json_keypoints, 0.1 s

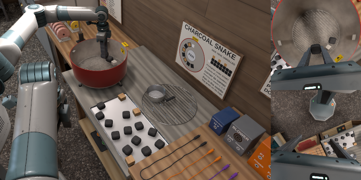R 380 -80 442, 0 0 -100, 0 100 0, 128. L 420 709 213, 0 -1 -100, 15 99 -1, 43. Base. Camera 578 -454 1034, 3 72 -70, 100 -1 3
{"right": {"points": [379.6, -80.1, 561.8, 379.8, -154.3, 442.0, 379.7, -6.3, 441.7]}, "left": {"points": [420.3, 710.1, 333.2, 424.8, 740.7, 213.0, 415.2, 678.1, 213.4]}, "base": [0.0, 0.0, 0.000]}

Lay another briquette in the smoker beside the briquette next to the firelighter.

{"right": {"points": [380.1, -80.0, 561.7, 380.1, -154.4, 441.9, 380.0, -6.4, 441.4]}, "left": {"points": [393.3, 772.9, 307.8, 393.4, 800.6, 187.9, 392.3, 746.3, 187.7]}, "base": [-0.2, -0.1, 0.000]}
